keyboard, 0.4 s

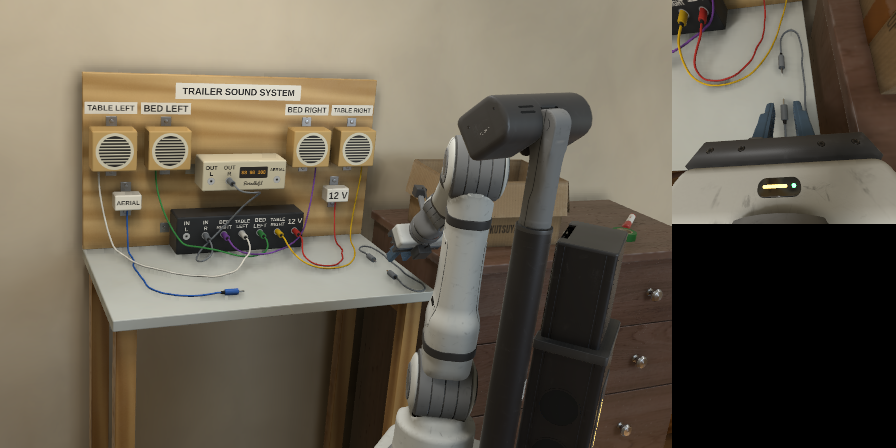R 197 627 1752, -29 70 65, 91 0 41, 26. Base. Camera 686, 3 31 95, 100 -9 0

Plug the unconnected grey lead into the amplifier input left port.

> a2 f8 w1
